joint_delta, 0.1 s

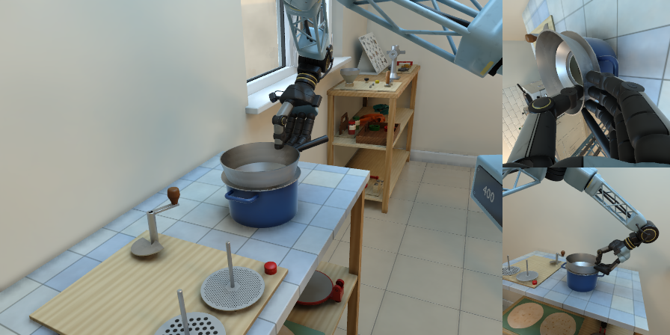R joints 29 60 -51 91 69 96 23, 505 -488 158, 34 58 -74, -44 -60 -67, 5, tips 0 -15 176, 30 8 176, 0 13 178, -30 9 177. Torso joints 589. Camera 463 507 520, 12 -91 -39, -99 -10 -7

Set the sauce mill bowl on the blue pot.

R500500500500500501500511t500496500i500505501m500505500r500506501
